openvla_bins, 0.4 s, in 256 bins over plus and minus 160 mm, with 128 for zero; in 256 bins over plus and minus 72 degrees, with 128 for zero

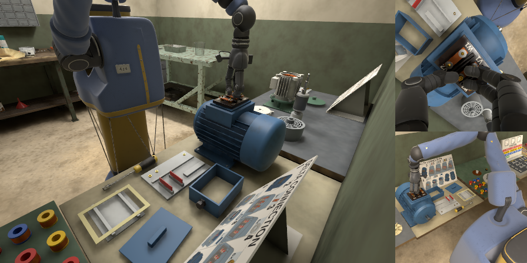R 144 -143 774, -3 86 51, -5 -51 86, 9, tips 0 -16 158, 15 15 160, -15 15 160. Camera 534, 2 -86 -51

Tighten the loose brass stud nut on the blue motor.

130 130 124 130 60 88 15 128 128 128 128 128 128 128 128 128
